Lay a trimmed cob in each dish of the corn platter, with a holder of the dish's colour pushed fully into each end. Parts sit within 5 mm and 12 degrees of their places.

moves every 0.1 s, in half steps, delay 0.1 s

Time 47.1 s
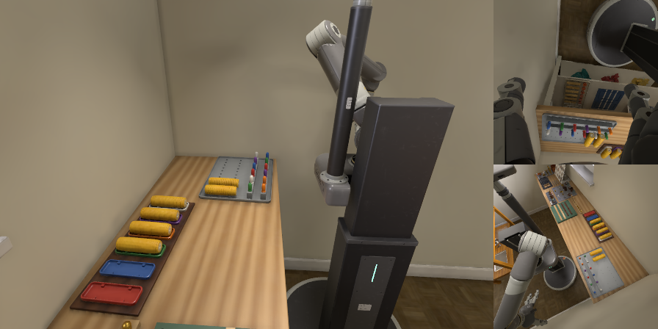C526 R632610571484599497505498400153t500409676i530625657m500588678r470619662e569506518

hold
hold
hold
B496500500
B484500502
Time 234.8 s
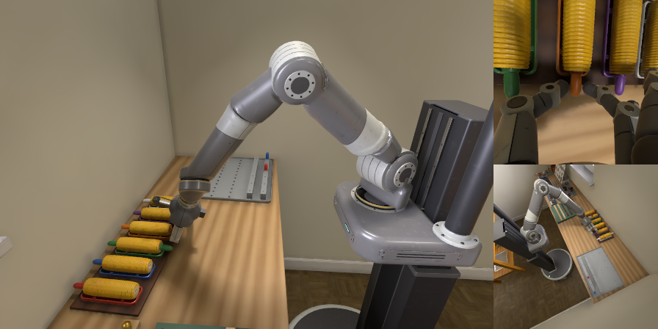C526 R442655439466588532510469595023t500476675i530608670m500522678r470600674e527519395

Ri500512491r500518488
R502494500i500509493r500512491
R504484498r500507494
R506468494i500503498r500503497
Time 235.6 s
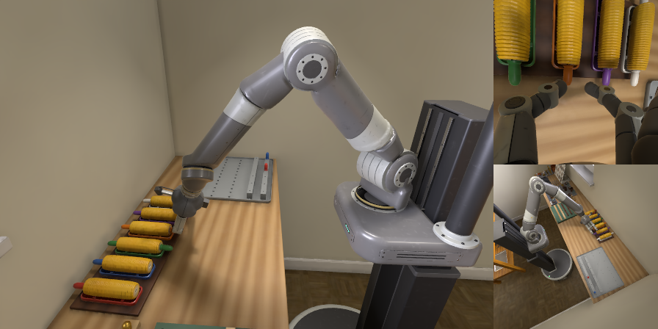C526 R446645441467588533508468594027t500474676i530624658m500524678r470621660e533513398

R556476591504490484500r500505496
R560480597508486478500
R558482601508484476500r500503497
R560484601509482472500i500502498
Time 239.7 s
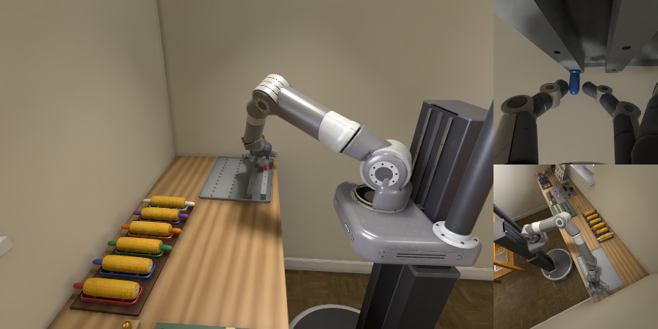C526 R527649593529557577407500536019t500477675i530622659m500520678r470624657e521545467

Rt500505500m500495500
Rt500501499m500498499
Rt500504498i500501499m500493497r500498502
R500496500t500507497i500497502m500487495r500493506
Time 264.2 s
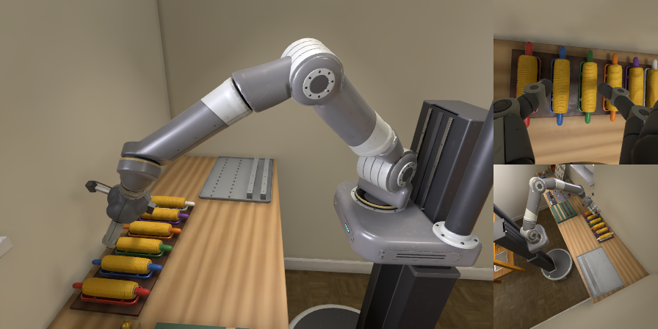C526 R414624401455586526510476597070t500453676i530624657m500545678r470625657e532518387

done
